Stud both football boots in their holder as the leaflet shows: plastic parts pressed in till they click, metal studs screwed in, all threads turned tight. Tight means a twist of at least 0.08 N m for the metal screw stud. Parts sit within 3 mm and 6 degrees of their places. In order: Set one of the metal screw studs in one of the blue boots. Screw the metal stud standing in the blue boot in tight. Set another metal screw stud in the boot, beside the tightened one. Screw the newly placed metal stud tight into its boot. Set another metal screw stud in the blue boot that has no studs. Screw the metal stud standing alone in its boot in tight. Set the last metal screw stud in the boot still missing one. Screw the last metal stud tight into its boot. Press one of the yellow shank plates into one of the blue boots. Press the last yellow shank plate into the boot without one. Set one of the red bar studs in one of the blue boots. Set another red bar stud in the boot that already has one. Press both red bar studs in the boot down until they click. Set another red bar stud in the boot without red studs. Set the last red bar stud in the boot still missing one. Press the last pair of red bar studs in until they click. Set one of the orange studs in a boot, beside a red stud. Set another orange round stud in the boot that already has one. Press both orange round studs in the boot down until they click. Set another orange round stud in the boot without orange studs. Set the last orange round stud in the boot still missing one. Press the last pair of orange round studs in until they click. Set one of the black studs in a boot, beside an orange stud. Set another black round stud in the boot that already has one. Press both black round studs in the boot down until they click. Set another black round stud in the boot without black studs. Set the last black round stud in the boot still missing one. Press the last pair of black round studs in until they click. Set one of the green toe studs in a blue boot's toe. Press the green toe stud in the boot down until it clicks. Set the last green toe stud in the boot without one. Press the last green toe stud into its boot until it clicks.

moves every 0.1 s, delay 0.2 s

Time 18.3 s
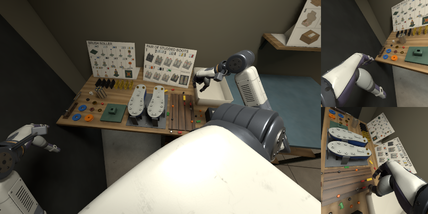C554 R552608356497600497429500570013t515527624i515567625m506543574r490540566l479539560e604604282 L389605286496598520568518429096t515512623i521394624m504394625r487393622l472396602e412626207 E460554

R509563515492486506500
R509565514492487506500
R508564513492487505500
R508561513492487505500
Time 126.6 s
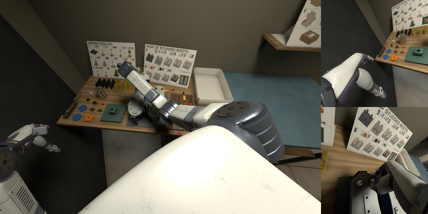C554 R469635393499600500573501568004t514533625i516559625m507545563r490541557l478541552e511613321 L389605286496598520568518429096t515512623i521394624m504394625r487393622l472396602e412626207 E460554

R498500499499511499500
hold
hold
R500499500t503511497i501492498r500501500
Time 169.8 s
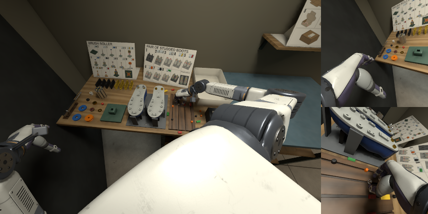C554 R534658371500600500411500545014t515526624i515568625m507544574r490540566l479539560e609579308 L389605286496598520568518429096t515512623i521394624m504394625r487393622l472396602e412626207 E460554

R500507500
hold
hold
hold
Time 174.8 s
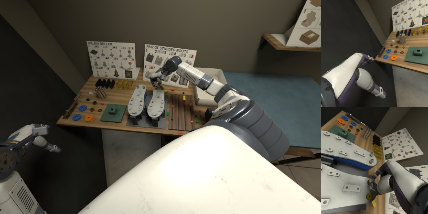C554 R491633390497600501410497544003t515534624i516559626m507545563r490543556l478542550e578595330 L389605286496598520568518429096t515512623i521394624m504394625r487393622l472396602e412626207 E460554

R499501500
R500500501
R501501502
hold
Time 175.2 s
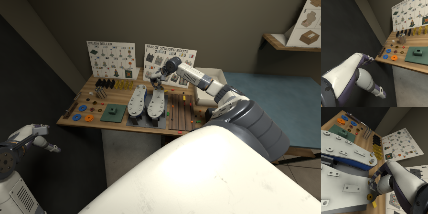C554 R491634390497600501410497544003t515534624i516559626m507545563r490543556l478542550e578596330 L389605286496598520568518429096t515512623i521394624m504394625r487393622l472396602e412626206 E460554

R501500500
R501500499
hold
R500501500
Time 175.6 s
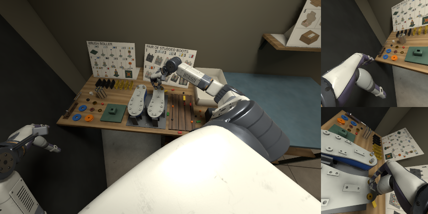C554 R491634390497600501410497544003t515534624i516559626m507545563r490543556l478542550e578596330 L389605286496598520568518429096t515512623i521394624m504394625r487393622l472396602e412626206 E460554

R499501500
hold
hold
hold
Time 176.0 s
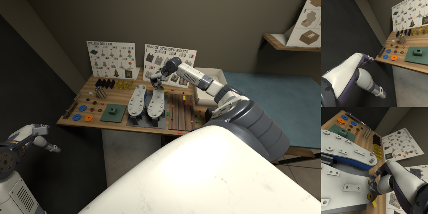C554 R491634390497600501410497544004t515534624i516559626m507545563r490543556l478542550e578596330 L389605286496598520568518429096t515512623i521394624m504394625r487393622l472396602e412626206 E460554

R500500500499520500500e495516491
R500501500498540500500t502511497
R500501499498554500500e483531484
R500501499499557500500
R500502499499558500500
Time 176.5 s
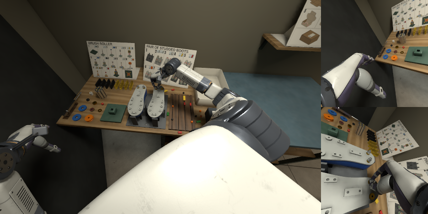C554 R491634390497600500423498564003t514534624i516559626m507545563r490543556l478542550e577600327 L389605286496598520568518429096t515512623i521394624m504394625r487393622l472396602e412626206 E460554

R500502500499558500500
R500502499499558500500
R500502499499557499500
R500502499499547499500
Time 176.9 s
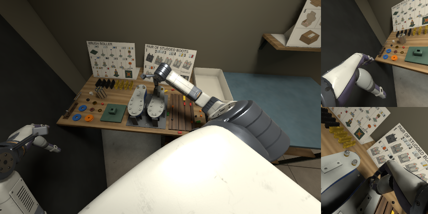C554 R491634390497600500488499599004t514534624i516559626m507545563r490543556l478542550e564611324 L389605286496598520568518429096t515512623i521394624m504394625r487393622l472396602e412626207 E460554

R499502499498534499500
R500502499499525499500
R500502499499523499500
R499501500499522500500e461508489
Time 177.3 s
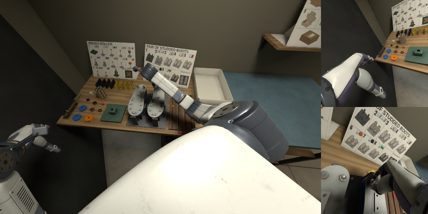C554 R492635390497600501549501587004t515534624i516559626m507545563r490543556l478542550e545616324 L389605286496598520568518429096t515512623i521394624m504394625r487393622l472396602e412626206 E460554

R499502499499516500500e462511483
hold
hold
hold
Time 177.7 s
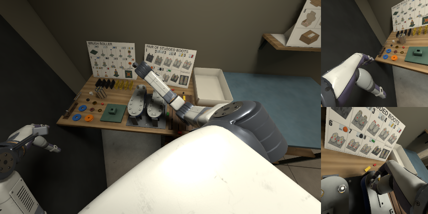C554 R491635390496600501571502570004t514533624i516559626m507545563r490543556l478542550e532618321 L389605286496598520568518429096t515512623i521394624m504394625r487393622l472396602e412626206 E460554

R501501499t502510497i502490496
R500501499t501504499i501496499
Rt500499500i500501500
R500500499499497500500t499497500i499503500
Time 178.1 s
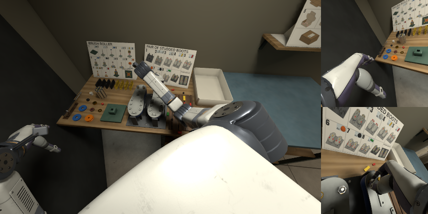C554 R491635390497600501572501569004t515533624i516558626m507545563r490543556l478542550e531619320 L389605286496598520568518429096t515512623i521394624m504394625r487393622l472396602e412626206 E460554

R500500500499478500500t500495500i499504500
R500500500500457500500t500495500i499506500m500498503r500498503l500498503
R501500500500443500500t500498500m500499504r500499503l500499503
R501500500500440500500i500502500m500499507r500498506l501498506
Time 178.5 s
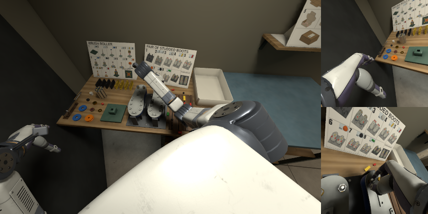C554 R491635390497600500566502575009t515530624i515562626m507545563r490543556l478542550e533619320 L389605286496598520568518429096t515512623i521394624m504394625r487393622l472396602e412626206 E460554

R500500501500439500500r500499503l501499503
R499500501500439501500i500499499
R499499501500440501500m499500502r500500502l500500502
R500499500500440501500i500499500m499500502
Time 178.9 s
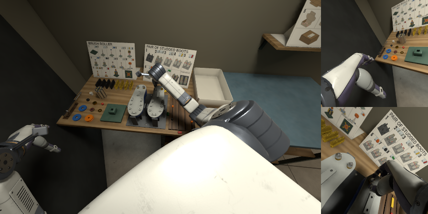C554 R491635390499600498494502600012t515528624i515566626m507544569r490541561l479540556e554619319 L389605286496598520568518429096t515512623i521394624m504394625r487393622l472396602e412626207 E460554

R500499500500440502500m500500502r500500502
R500499501500440502500m500500502r500500502l500500502
R500499501500440502500m500500502r500500502
R499499501500440502500m500500502e481482525
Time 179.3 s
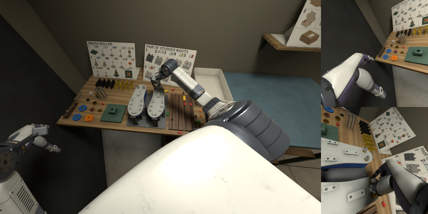C554 R491635389502600497424503564012t515528624i515566626m506543572r490541563l478540558e568609324 L389605286496598520568518429096t515512623i521394624m504394625r487393622l472396602e412626206 E460554

R499499501500440502500r500499501
R499499500499439502500r500499501
R499500500499440502500
R499499500499443502500
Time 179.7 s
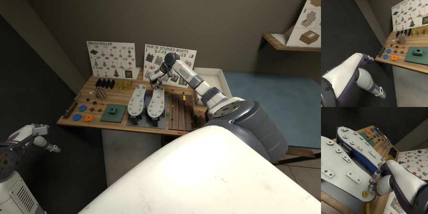C554 R491635389502600499401502489011t515528624i515565626m506543574r490541565l478540559e563601333 L389605286496598520568518429096t515512623i521394624m504394625r487393622l472396602e412626206 E460554

R500499500500463501500
R500498500500484500500
hold
hold
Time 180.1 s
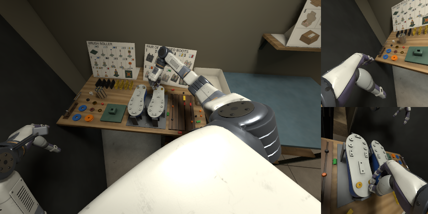C554 R491635389499600499432499427011t515528624i515565626m507543574r490540566l478540559e548593343 L389605286496598520568518429096t515512623i521394624m504394625r487393622l472396602e412626206 E460554

hold
R499501501t500505500i500494500
R499501501
R500501501t500505500i500493500
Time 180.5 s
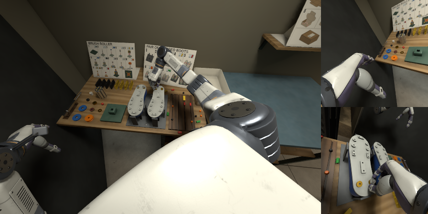C554 R491635389500600499434499425011t515528624i515565626m507543574r490540566l478540559e546593343 L389605286496598520568518429096t515512623i521394624m504394625r487393622l472396602e412626207 E460554

R500501501500503500500t500501500i501493500
R500501501500522499500t501503499i501496499
R500501501500543499500t501507498i502492497m500500498r500500499l501500499
R502501501501557499500t501512496i502489495m500500497r500500497l501500497
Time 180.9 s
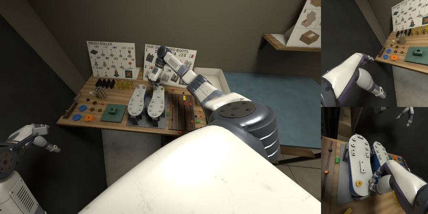C554 R491635390500600499433499426005t515532625i515560627m507543574r490540566l478540559e546593343 L389605286496598520568518429096t515512623i521394624m504394625r487393622l472396602e412626207 E460554

R502500500501561500500t501512496m500500497
R502500500501561501500i501488496m500500497r500500497
R500500500501561501500t502511497m500500497r500500497l500500498e532518471
R500500500501560500500m500500497l501501498
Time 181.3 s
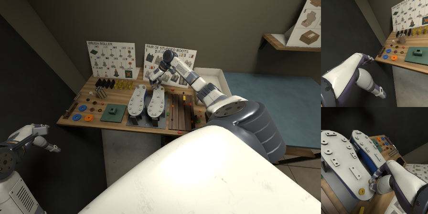C554 R491636390502600499402502482003t514533624i516559626m507544572r490540563l479540557e562600335 L389605286496598520568518429096t515512623i521394624m504394625r487393622l472396602e412626207 E460554

R500500500501560500500m500500497r500500497l501501498e505521477
R500500500501560500500t503511497m500500497r500500497l500501498
R500501499501560500500
R500500499501561499500m500500497r500501498l500500498
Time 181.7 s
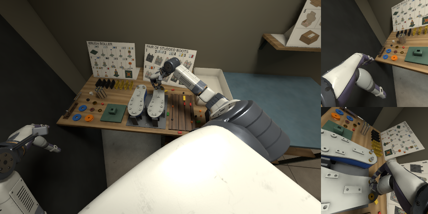C554 R491636390501600499419501559003t514533624i516558626m507544568r490540560l479540554e570607325 L389605286496598520568518429096t515512623i521394624m504394625r487393622l472396602e412626206 E460554

R500500499500560499500
R499500499500561499500
R499501499500561499500m500501498r499501499l500501499
R499500499500561498500
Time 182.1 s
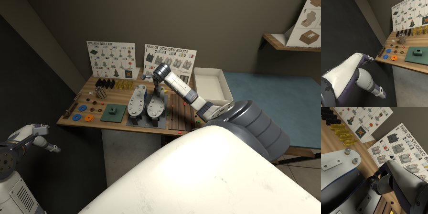C554 R491635390500600499487501599003t514533624i516559626m507544565r491541558l479541552e558616320 L389605286496598520568518429096t515512623i521394624m504394625r487393622l472396602e412626206 E460554

R499500499500557498500
R499500499500538498500i502489496r500501499
hold
R501500499499504499500
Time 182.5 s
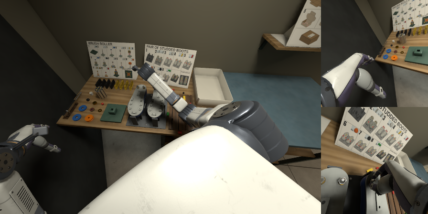C554 R491636390499600500562501578004t515533624i516558626m507545563r490541557l478542551e535619320 L389605286496598520568518429096t515512623i521394624m504394625r487393622l472396602e412626207 E460554

hold
hold
hold
Rt501506498i501494498
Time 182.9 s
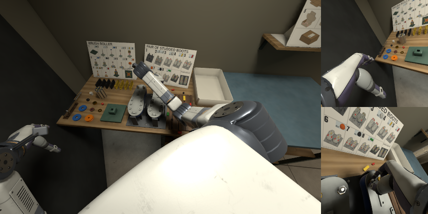C554 R491635390500600499573500568004t515533624i516558626m507545563r490542556l478542551e530618321 L389605286496598520568518429096t515512623i521394624m504394625r487393622l472396602e412626206 E460554

R499499500t500499500i500499500
Rt500498500i500502500
R500498500500496500500t500496500i499504500e501502497
R500499500500477500500t500496500e520506495
